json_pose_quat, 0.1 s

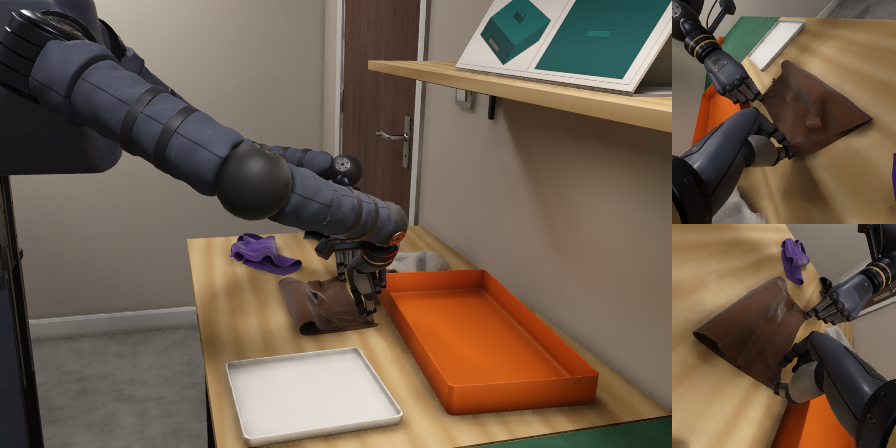R 555 -96 23, 14 -1 -99, -12 99 -3, 12, tips 15 27 125, 16 65 126, 6 43 74, -10 40 66, -22 39 60. L 549 85 31, 0 1 -100, 12 99 1, 0, tips 14 -44 125, 16 -57 126, 7 -45 63, -10 -43 56, -22 -42 51. Base. Camera 265 -1173 520, 20 94 -28, 98 -20 2
{"right": {"position": [0.555, -0.096, 0.023], "rotation": [0.069, -0.060, 0.996, -0.009], "gripper": 0.012, "thumb": [0.015, 0.027, 0.125], "index": [0.016, 0.065, 0.126], "middle": [0.006, 0.043, 0.074], "ring": [-0.010, 0.040, 0.066], "little": [-0.022, 0.039, 0.060]}, "left": {"position": [0.549, 0.085, 0.031], "rotation": [0.001, 0.062, 0.998, 0.007], "gripper": 0.000, "thumb": [0.014, -0.044, 0.125], "index": [0.016, -0.057, 0.126], "middle": [0.007, -0.045, 0.063], "ring": [-0.010, -0.043, 0.056], "little": [-0.022, -0.042, 0.051]}, "base": [0.000, 0.000, 0.000]}

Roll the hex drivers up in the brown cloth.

{"right": {"position": [0.555, -0.096, 0.015], "thumb": [0.015, 0.028, 0.124], "index": [0.015, 0.066, 0.126], "little": [-0.021, 0.039, 0.059]}, "left": {"thumb": [0.018, -0.066, 0.116], "index": [0.021, -0.034, 0.117], "little": [-0.021, -0.041, 0.051]}}
